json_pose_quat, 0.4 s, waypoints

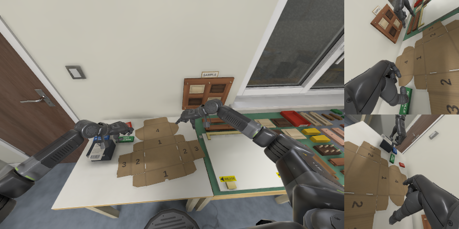R 537 -166 182, 17 6 -98, 39 91 12, 69, tips 15 -10 124, 15 103 124, 6 43 74, -10 40 66, -21 39 60. L 520 191 158, 17 -3 -98, -54 83 -12, 16, tips 17 -24 106, 18 -66 106, 6 -43 73, -10 -40 65, -21 -39 59. Base. Camera 75 -12 708, 73 -11 -67, -15 -99 0
{"right": {"position": [0.537, -0.166, 0.182], "rotation": [0.075, 0.204, 0.975, 0.045], "gripper": 0.069, "thumb": [0.015, -0.010, 0.124], "index": [0.015, 0.103, 0.124], "middle": [0.006, 0.043, 0.074], "ring": [-0.010, 0.040, 0.066], "little": [-0.021, 0.039, 0.060]}, "left": {"position": [0.520, 0.191, 0.158], "rotation": [0.079, -0.287, 0.954, -0.037], "gripper": 0.016, "thumb": [0.017, -0.024, 0.106], "index": [0.018, -0.066, 0.106], "middle": [0.006, -0.043, 0.073], "ring": [-0.010, -0.040, 0.065], "little": [-0.021, -0.039, 0.059]}, "base": [0.000, 0.000, 0.000]}

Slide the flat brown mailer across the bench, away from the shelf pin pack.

{"right": {"position": [0.561, -0.161, 0.108], "rotation": [0.087, 0.117, 0.988, 0.053], "index": [0.015, 0.103, 0.125], "ring": [-0.010, 0.040, 0.067]}, "left": {"position": [0.530, 0.197, 0.086], "rotation": [0.094, -0.195, 0.975, -0.043], "gripper": 0.021, "thumb": [0.017, -0.022, 0.106], "index": [0.017, -0.072, 0.108], "middle": [0.006, -0.043, 0.075], "ring": [-0.009, -0.040, 0.066]}}
